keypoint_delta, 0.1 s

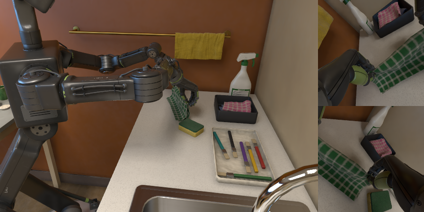R 133 487 981, 4 100 2, 95 -4 30, 0, tips 16 48 122, 20 61 125, 4 58 124, -12 53 121, -27 58 110. L 92 487 1176, 5 100 1, -99 5 -10, 0, tips 15 -41 123, 22 -52 126, 4 -51 125, -12 -53 120, -28 -49 110. Base. Camera 1483, 0 46 89, 100 0 0

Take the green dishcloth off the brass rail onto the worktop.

R515511504497500497497501497t502516492i500489496m500496498r500501500l500500500 L516510504492500497501501498t503480492i498515494m501505497r500500500l500499500
